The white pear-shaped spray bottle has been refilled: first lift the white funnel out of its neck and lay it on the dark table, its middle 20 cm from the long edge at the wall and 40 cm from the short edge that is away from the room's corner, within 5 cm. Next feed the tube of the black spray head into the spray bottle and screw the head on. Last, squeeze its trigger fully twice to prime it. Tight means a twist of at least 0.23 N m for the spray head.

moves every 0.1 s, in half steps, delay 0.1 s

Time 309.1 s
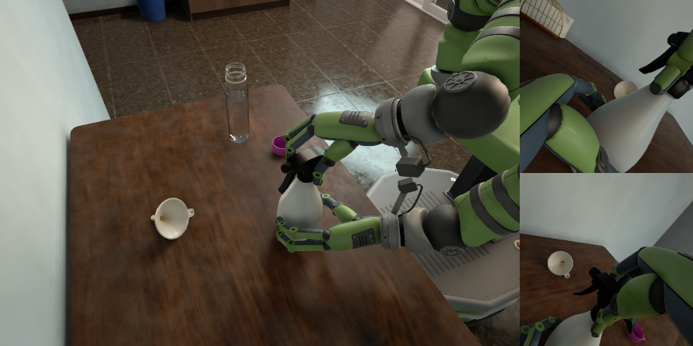C547 R523607349474596513415471545027t514524648i523565644m506566644e619538404 L522635351439537570576500566087t515508646i523407644m506405643e623536320

Lt500506497i501498500m500505500
Lt500507498
Lt500498501i500502500m500500501
Lt501488504i499507500m500501500
Lt501483504i499511500m500504500
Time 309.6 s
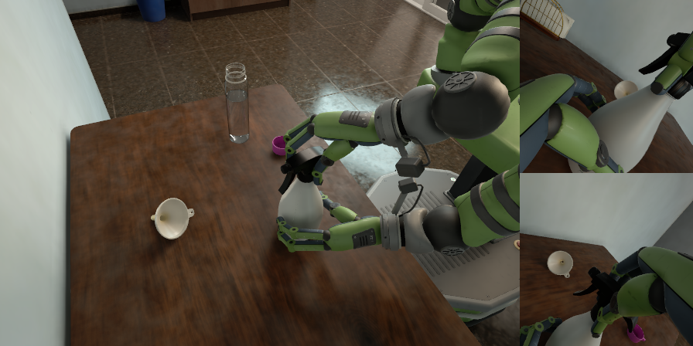C547 R523607349474596513415471545027t514523647i523565644m506566644e619538404 L522635351439537570575500566089t515512646i523408644m506407644e623536320

Lt500485503i499511500m500507499
L501498503t500488502i499512499m500508499
Lt500488501
hold
hold
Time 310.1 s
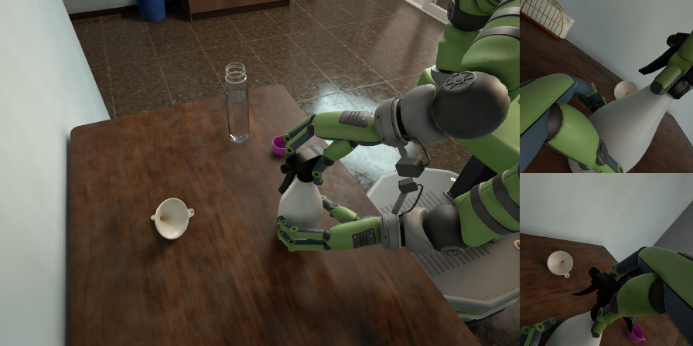C547 R523607349474596513415471545027t514523647i523565644m506566644e619538404 L522635351439537570575500566086t514510646i523410644m506408644e623536320

Rt503521499i497485495m501491497
Rt501509500i499494498m500496499
Rt500499500i501500500m499500500
Rt500499500i500501500m500501500
Rt500498500i500501500m500501500
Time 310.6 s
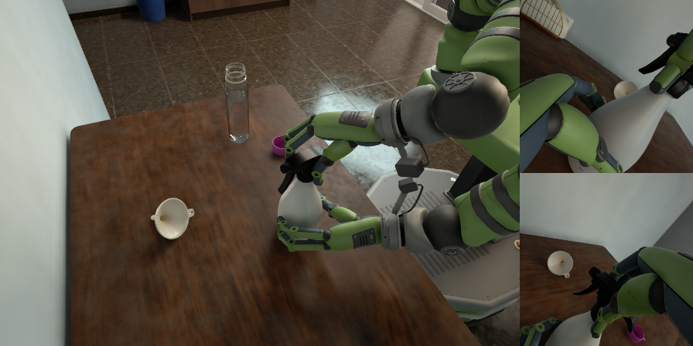C547 R523607349474596513415471545029t514522647i524567644m505567644e619538404 L522635351439537570575500566088t514511645i523409644m506407644e623536320

Rt500498500i499501500m500502500 Lt502483504i499511500m500507500
Rt500495500i500503500m500504500
Rt500491500i500505500m501506500
Ri500504499m501504499
Ri499502499m500500499
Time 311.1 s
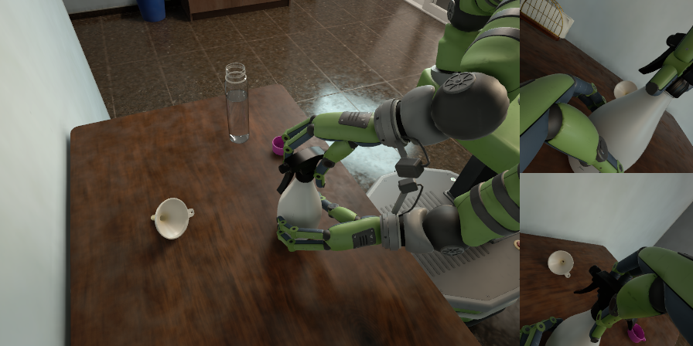C547 R523607349474596513415471544041t514516647i524571644m506573644e619538404 L522635351439537570576500566087t515510645i523408644m506407644e623536320

Rt501496500i499502500m500500499
R501488503500492500500t501495499i500503500m500501500
R502476504500482500500
R501454505500464500500t500493499i500506500m500505501
R501434505500446500500t500497499i500501500m500502500
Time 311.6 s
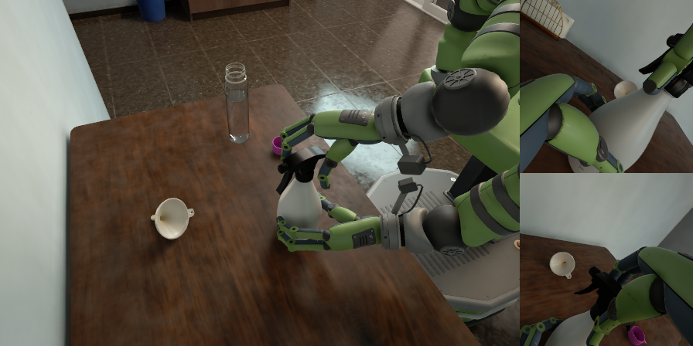C547 R523605349473596511412471539053t515507646i523576644m506575643e621533407 L522635351439537570576500566087t515510645i523408644m506406644e623536320

R499424509497436498500t500493499i500505500m500506500
R496426514490432494500t500498500i500501500m500502500
R490440522477438484500t500492499i500507500m500507500
R482458531466444476500t500498500i500501500m500502500
R477472535459452467500t500494499i500506500m500506500
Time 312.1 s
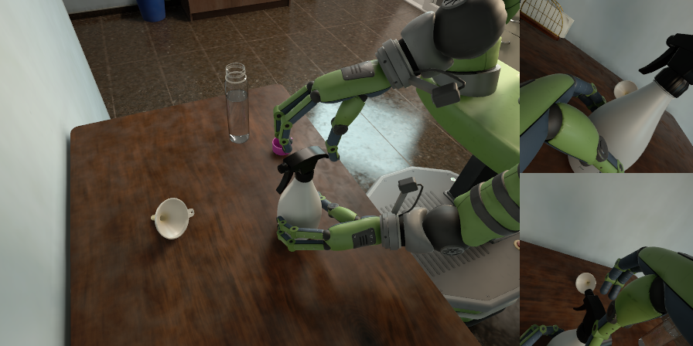C547 R522591350478597491403477497069t515499645i523583644m506582644e618512430 L522635352439537570576500565087t515509645i523408644m506406644e623536320

R476478534457458466500t500493498i500506500m500507500e390464640
R475482532459464467500t500495499i500505500m500505500e390486628
R477488528461468471500t500495499i500505500m500505500e397502611
R479494525465472473500e397518602
R479502520466474476500t500497499m500503500e396532597
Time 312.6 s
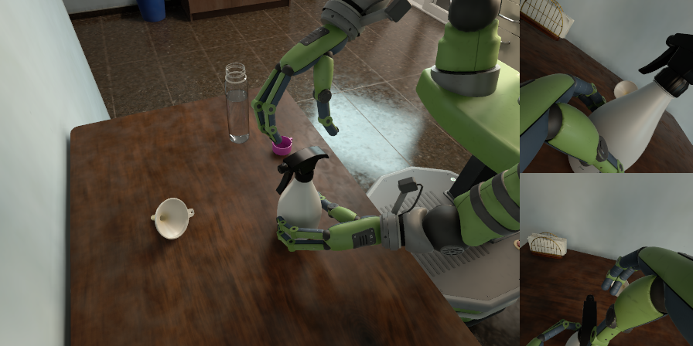C547 R518587355507592461404495472084t515492643i523591644m506590644e596508457 L522635351439537570575500566087t515509645i523408644m506406644e623536320

R478512518467476477500t500497499i500502500m500503500e394546591
R479520516466478478500e393558586
R479528513465478477500t500499500i500501500m500501500e392572583
R479534513462478478500t500498500i500502500m500501500e389590581
R475540511460478477500e385610579
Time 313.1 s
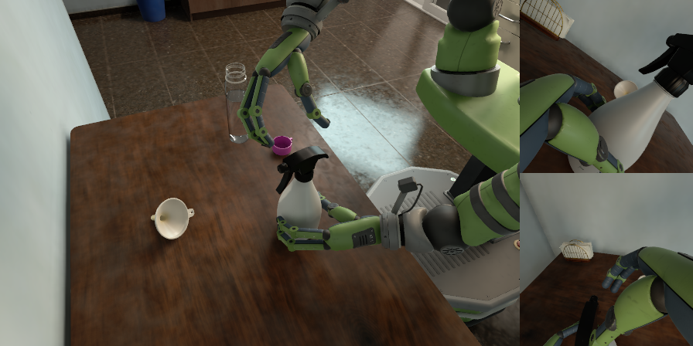C547 R515589357527579445410501457089t515489643i523593644m506593644e579516472 L522635352439537570575500566087t515509645i523408644m506406644e623536320

R475546511458476476500i500501500e388626574
R479550509464480479500
R484552507471484483500
R494544503481490489500
R498534499 Lt502485503i499513499m499509498
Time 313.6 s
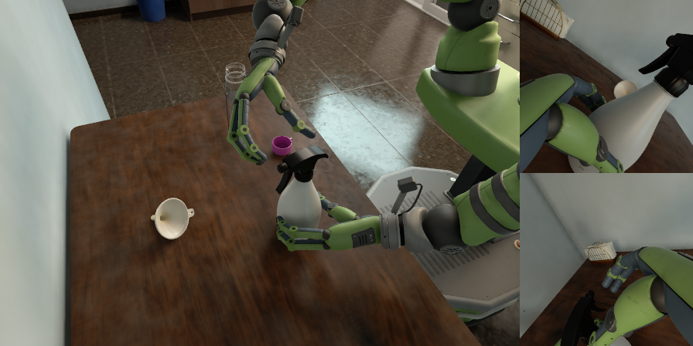C547 R511600358548556432418500442092t515487643i523594644m506594644e556543487 L522635352439537570575500566087t515509645i523408644m506406644e623536320

R501518498
R503508499
hold
hold
Lt500484503i500513499m500508499
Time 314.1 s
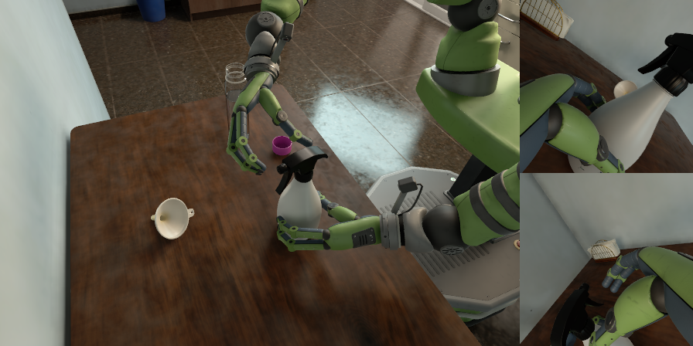C547 R511603358550553431419500441092t515487643i523594644m506594644e554546488 L522635352439537570576500566088t516510645i523408644m505407644e623536320

R503500499500502500500t500501500i500499500
R507506495498506499500
R513512489497512498500
R517516482495518497500
R521516475494518499500
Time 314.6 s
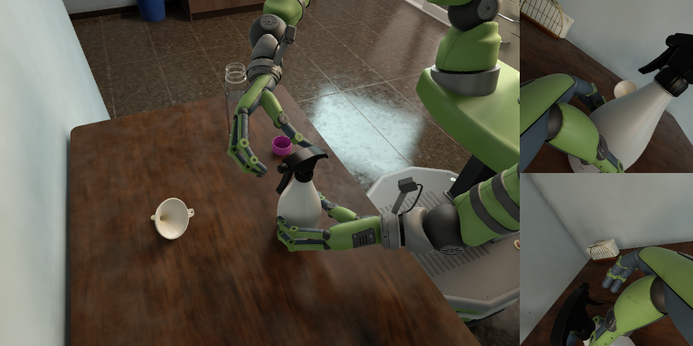C547 R512605356547552429417500445091t515488643i523594644m506594644e553547489 L522635352439537570576500566088t515511645i523408644m505406644e623536320

R520512473496514500500
R520504473
R517498475 Lt500482504m500508499
R515498478t500503500i500498500m500498500
R510500487t500504501m500499500
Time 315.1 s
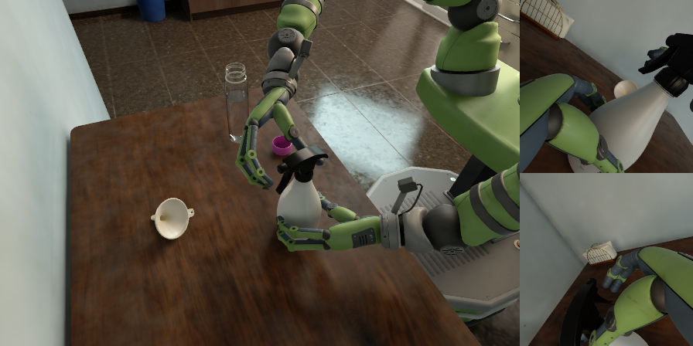C547 R516606350542550424413499452091t515488643i523593644m506594644e552550487 L522635352439537570576500566088t515510645i523408644m506406644e623536320

R507498495t500507502i500496500m500498500
hold
R505498503t500505502i500496500m500497500
Rt500504501
hold
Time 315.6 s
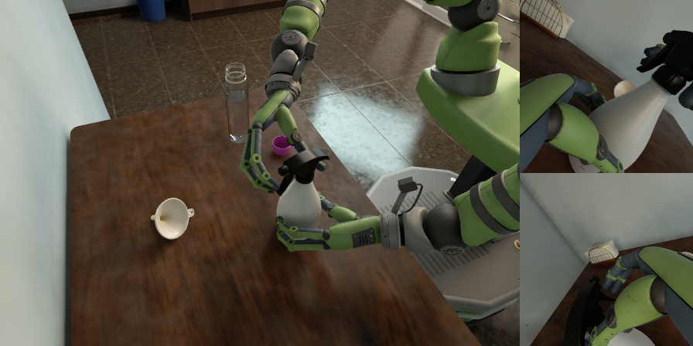C547 R517607349542550424413499451081t515494644i523589644m506591644e552549487 L522635352439537570576500566088t515509645i523407644m506406644e623536320

R503498502m500499500
R505498503t500504501i500497500m500497500
R505498503m500497500
R507498504t500504501i500497500m500497500
R507498504t500504501i500497500m500497500
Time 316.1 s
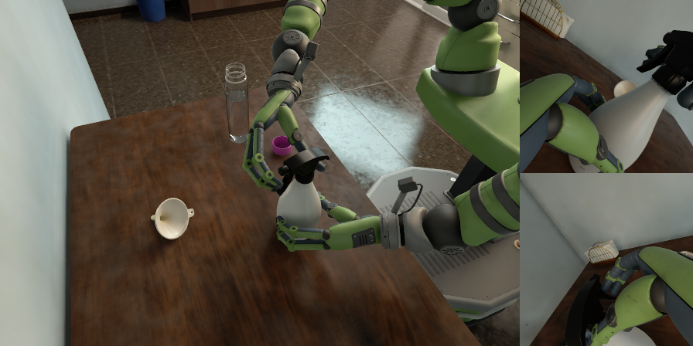C547 R518607350542550424413499452073t515499645i523585644m506587644e553549488 L522635352439537570576500566088t515509645i523407644m506406644e623536320

R508498502i500497500m500497500
R508498502t501503501m500497500
R508498502t501503500i500498500m500496500
R507498504
Rt500504500i500497499m500495499
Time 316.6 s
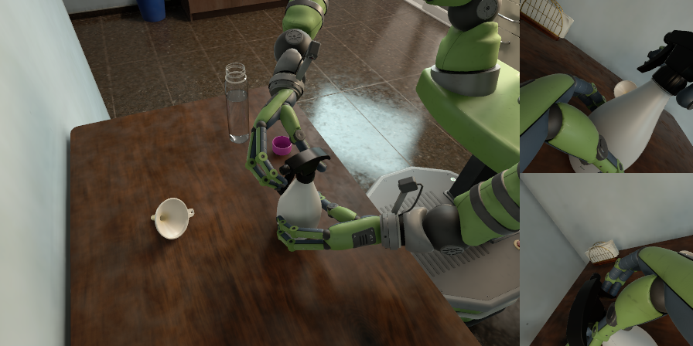C547 R518607350542550424412499452068t515502646i523582644m506587644e553549489 L522635352439537570576500566088t515509645i524407644m506406644e623536320

Rt500506501i500496499m500493499
Rt501507501i499495499m499492499
Rt501508501i499494499
Rt501509501i499493499m500492499 Lt503483504m500509499
Rt501510502i500492500m500492499
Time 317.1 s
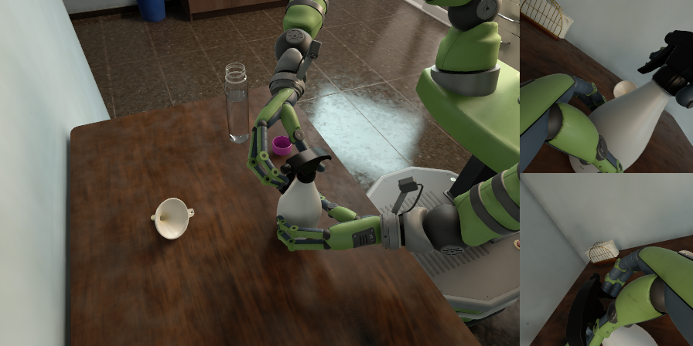C547 R519607350542550424413499451061t514506646i523579643m506584644e553549489 L522635352439537570576500565088t514509645i524407644m506406644e623536320

Rt501511502i500491500m500491499
Rt501511502i499490499m500491499
Rt501511501i499489498m500491498
Rt501513501i499489498
Rt501514501i499488498m500492499
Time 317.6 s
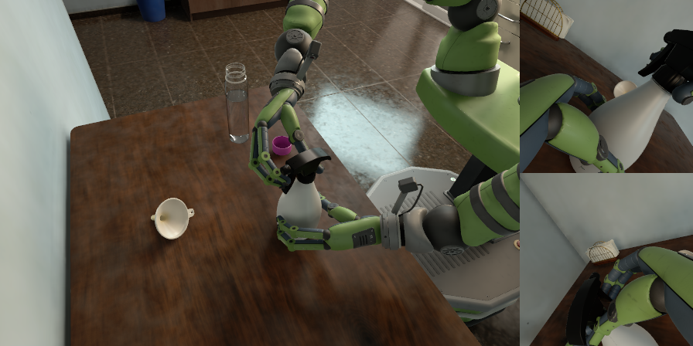C547 R519607350542550424413499451054t514510647i523577644m506580644e553549489 L522635352439537570576500566087t516509646i524407644m506406644e623536320

Rt501515501i499487497
hold
Rt501516501i499486497m500493498
hold
hold
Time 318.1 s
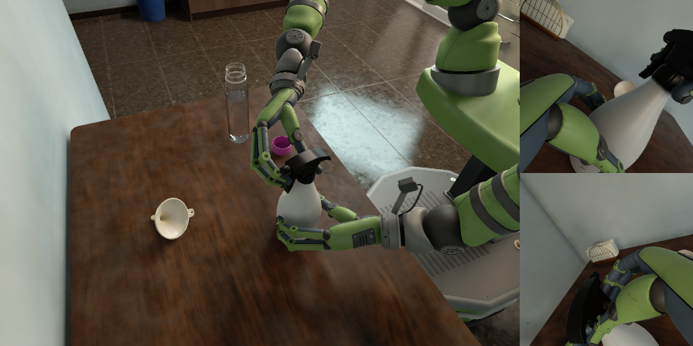C547 R519607350542550424413499451050t514512647i523576644m506578644e553549489 L522635352439537570576500566087t516508646i524407644m506406644e623536320

hold
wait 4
Rt501520501i498484496m500493498
Rt501521501
Rt501523500i498482495m500491498
hold
